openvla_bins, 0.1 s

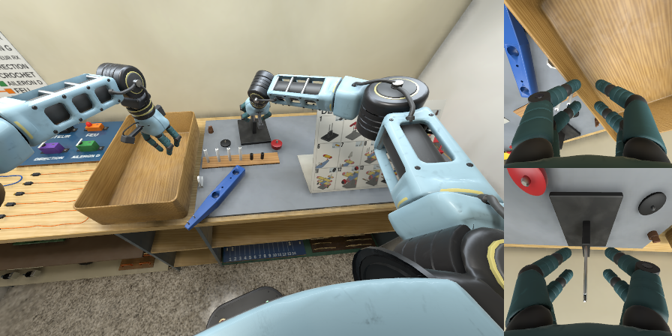R 11 -217 721, -8 4 100, -99 12 -8, 46, tips 19 -30 131, 19 31 131, -19 31 131, -19 -31 131. L -273 -72 575, 5 54 84, -91 -32 27, 19, tips 19 18 131, 19 -18 131, -19 -18 131, -19 18 131. Base. Head -21 50. Camera 574, 0 -63 -77

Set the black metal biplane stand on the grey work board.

127 128 134 128 128 128 114 128 128 128 128 128 128 128 128 128 128 128 128 128 128 128 128 128 128 44 128 128 128 128 128 128 128 128 128 128 128 128 128 128 128 128 128
